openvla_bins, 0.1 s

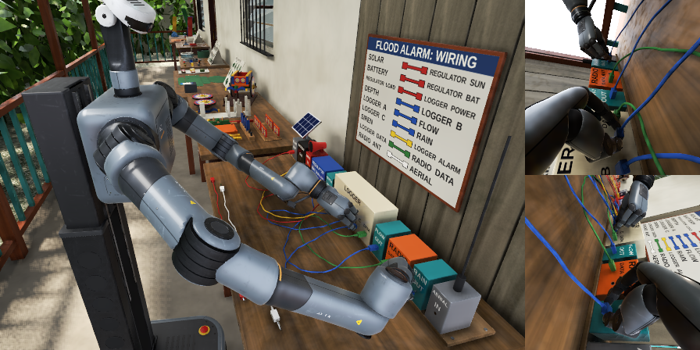R 347 278 808, 65 61 46, 1 -61 80, 1, tips 15 34 123, 25 59 125, 6 45 64, -14 43 57. L 278 153 1052, 67 59 46, -40 -24 89, 2, tips 15 -34 123, 24 -58 125, 6 -45 63, -14 -43 56. Base. Camera 1499, -1 -89 -45

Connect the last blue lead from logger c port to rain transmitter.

130 128 129 129 131 129 0 129 130 127 128 126 127 128 128 128 128 128 128 129 129 129 129 128 126 0 129 127 127 128 129 127 128 128 128 128 128 128 128 128 128
